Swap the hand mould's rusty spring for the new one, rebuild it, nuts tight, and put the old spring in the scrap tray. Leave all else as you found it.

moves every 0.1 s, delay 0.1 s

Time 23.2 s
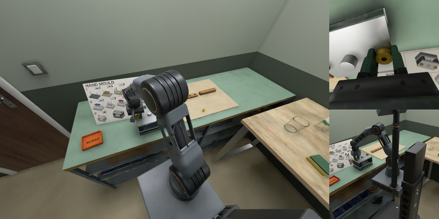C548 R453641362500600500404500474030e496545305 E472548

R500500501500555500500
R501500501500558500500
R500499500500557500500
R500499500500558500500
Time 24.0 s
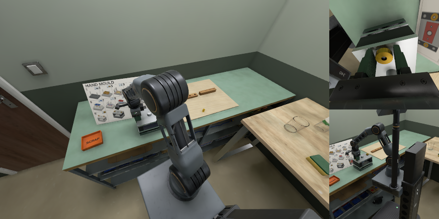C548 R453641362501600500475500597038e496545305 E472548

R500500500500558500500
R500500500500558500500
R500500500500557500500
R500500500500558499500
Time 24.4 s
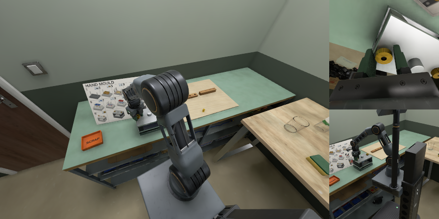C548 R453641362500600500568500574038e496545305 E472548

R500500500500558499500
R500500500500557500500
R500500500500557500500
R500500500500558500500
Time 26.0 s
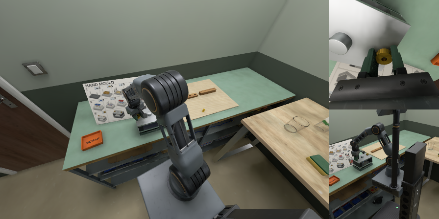C548 R453641362500600500438500421029e496545306 E472548

hold
hold
R500499500500476500500
R500499500500451500500
R500499500500443501500
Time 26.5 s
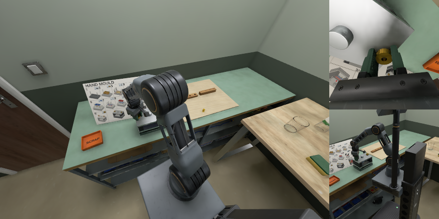C548 R453641362500600500451500413029e496545306 E472548

R500499500500442501500
R500499500500442501500
R500499500500442501500
R500499500500442501500
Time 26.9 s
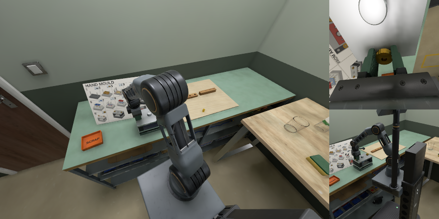C548 R453641362501600500546500411029e496545306 E472548

R500499500499443501500
R500499500499443501500
R501499500499443501500
R501499500500442501500
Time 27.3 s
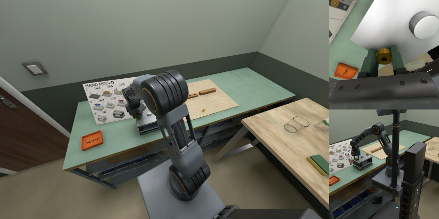C548 R453641362500600500598500479029e496545306 E472548

R501499500500442501500
R501499500499443500500
R501499500499442500500
R501499500499442501500
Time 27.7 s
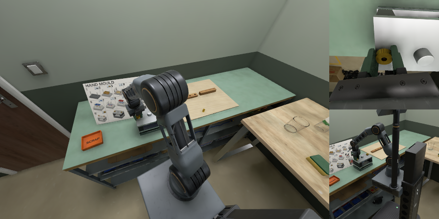C548 R453641362501600500585499553029e496545306 E472548

R501499500499442501500
R501499500499442501500
R501499500499442500500
R501499500499442500500
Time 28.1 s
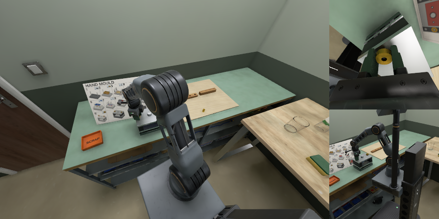C548 R453641362500600500501500600029e496545305 E472548

R501499500499442500500
R501499500499443500500
R501499500499442500500
R501499500499442500500
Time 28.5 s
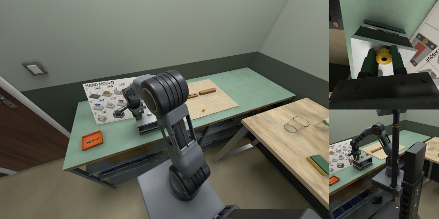C548 R453641362500600501423500564029e496545305 E472548

R501499500499443500500
R501499500499443500500
R501499500499450500510
R501499500499491500500
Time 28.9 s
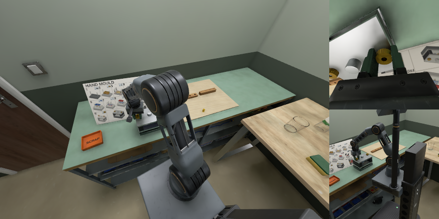C548 R453641362500600501402500482029e496545305 E472548

R501499500499535500500
R501499500499554500500
R500500500500558499500
R499501500500558499500
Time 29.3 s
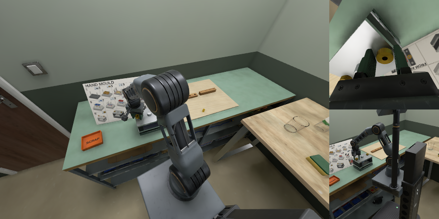C548 R453641362500600500405500531039e496545305 E472548

R500500500500558500500
R500500500500558500500
R500500500500557500500
R500500500500557500500
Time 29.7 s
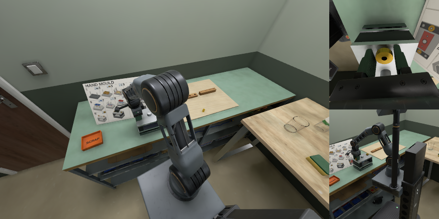C548 R453641362500600500464500593039e496545305 E472548

R500500500500558500500
R500500500500558499500
R500500500500558499500
R500500500500557500500
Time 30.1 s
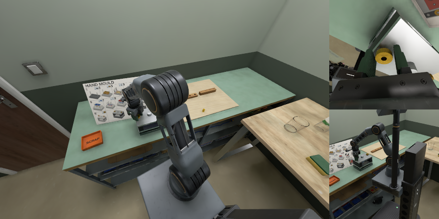C548 R453641362501600500550499587039e496545305 E472548

R500500500500558500500
R500500500500558500500
R500500500500557500500
R500500500500558500500
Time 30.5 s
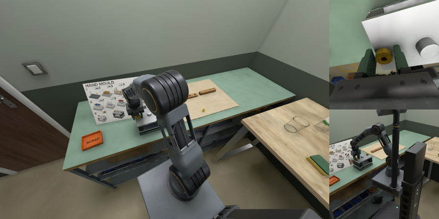C548 R453641362500600500599500516039e496545305 E472548

R500500500500558500500
R500500500500557500500
R500499500500557499500
R500499500500557499500
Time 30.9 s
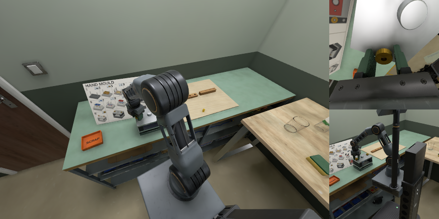C548 R453641362500600500575500434039e496545305 E472548

R500500500500558500500
R501500500500558500500
R501500500500558500481
R500500500500558499500
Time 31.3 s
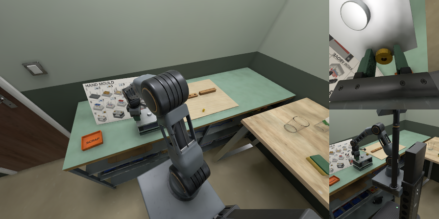C548 R453641362500600500496500400039e496545305 E472548

R500500500500553499500
R500500500501533500500
R500500500
R500500501500501500500
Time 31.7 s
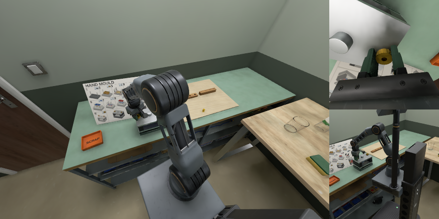C548 R453641362500600500438500421029e496545305 E472548

R500500501500500500500
hold
hold
R500500501500475500500
R500500501500451500500
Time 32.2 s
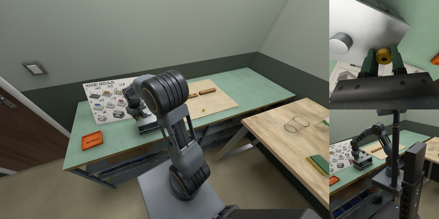C548 R453641362500600500442500418029e496545305 E472548

R500500500500442500500
R500500500500442501500
R500500500500442501500
R500500500500443500500
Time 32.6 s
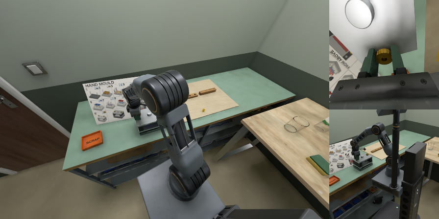C548 R453641362500600500525500403029e496545305 E472548

R500500500499442500500
R500500499499442501500
R500500499499442501500
R500500499499443500500
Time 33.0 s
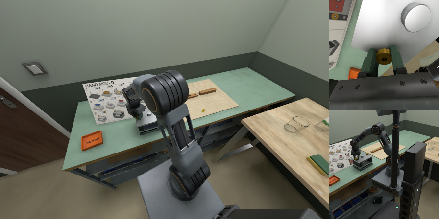C548 R453641362500600500591500459029e496545305 E472548

R500500499499443500500
R501500499499442500500
R501500499499443500500
R501500499499443500500
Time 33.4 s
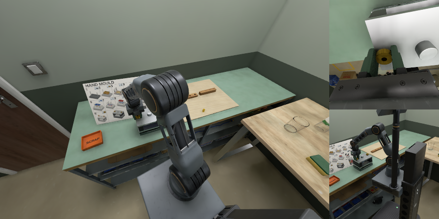C548 R453640362500600501590499544029e496545305 E472548

R501500499499442500500
R501500499499442500500
R501500499499442500500
R502500499499443500500
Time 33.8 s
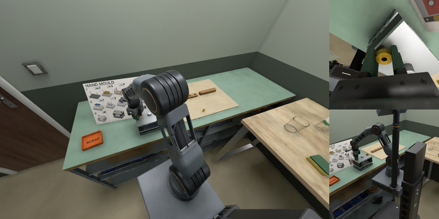C548 R453640362500600501533499594029e496545305 E472548

R502500500499443500500
R502500500499442500500
R502500500499442500500
R501500500499442500500
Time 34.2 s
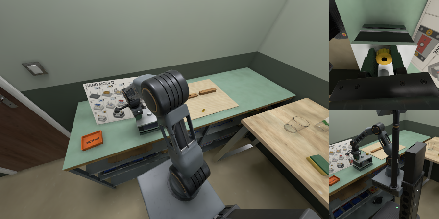C548 R453640362500600501439499579029e496545305 E472548

R501500500499442500500
R501500501499443500500
R501500501499443500500
R501500501500450500510
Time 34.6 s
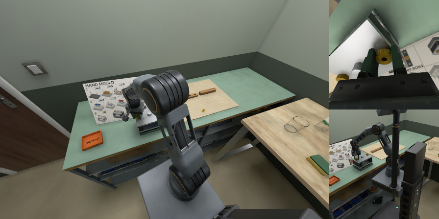C548 R453640362500600500400500503029e496545305 E472548

R501500501500491500500
R500500501500535499500
R501500501500555499500
R501500501500559500500
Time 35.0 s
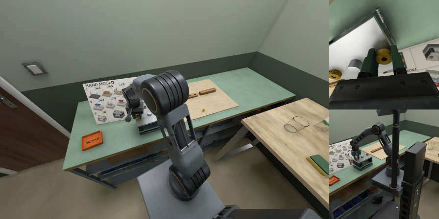C548 R453640362500600500400500498029e496545305 E472548

R500500500500558500500
R500500500500558499500
R500500500500558499500
R500500500500558500500
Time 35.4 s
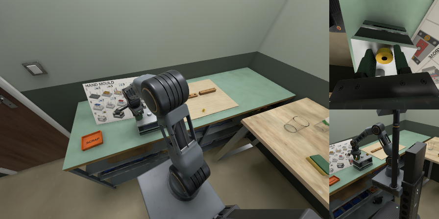C548 R453640362500600500436500577039e496545305 E472548

R500500500500558500500
R500500500500557500500
R500500500500557500500
R500499500500557499500
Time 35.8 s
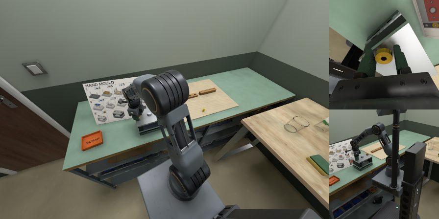C548 R453640362500600500530500596039e496545305 E472548

R500500500500557499500
R500500500500558500500
R500500500500558500500
R500500500500557500500
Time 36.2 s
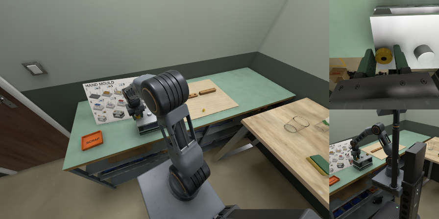C548 R453640362500600500588500547039e496545305 E472548

R500500500500557500500
R500500500500558500500
R500500500500558500500
R500500500500558500500
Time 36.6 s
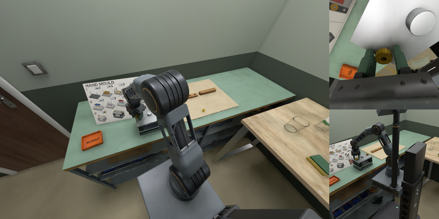C548 R453640362500600500588500452039e496545305 E472548

R500500500500557499500
R500500500500557499500
R500500500500558500500
R500500500500558500481
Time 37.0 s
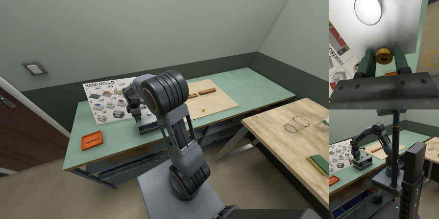C548 R453640362500600500529500404039e496545305 E472548

R500500500500557499500
R500500500500553499500
R500500500500533500500
R500500500500512500500
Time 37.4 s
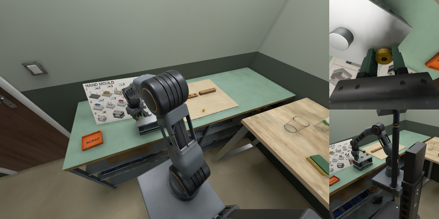C548 R453640362500600499442500419032e496545305 E472548

hold
hold
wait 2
R500500500500475500500
R500499500500451501500
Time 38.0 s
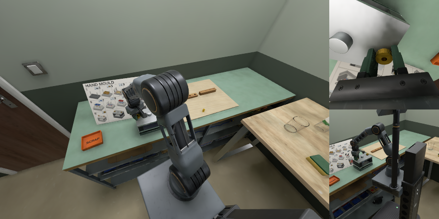C548 R453640362500600499438500421031e496545305 E472548

R500499500500443501500
R500499500500442501500
R500499500500442501500
R500499500500443501500
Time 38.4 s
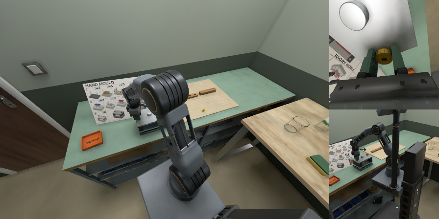C548 R453640362500600500515500401031e496545305 E472548

R500499500500443501500
R500499500500442501500
R500499500500442501500
R500499500500442500500
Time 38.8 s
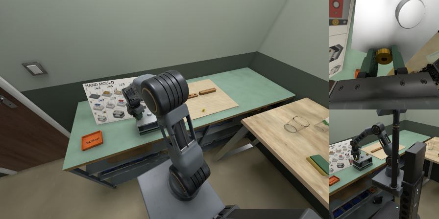C548 R453640362500600500586500449031e496545305 E472548

R500499500500442500500
R501499500499442501500
R501499499499442501500
R501499499500443501500
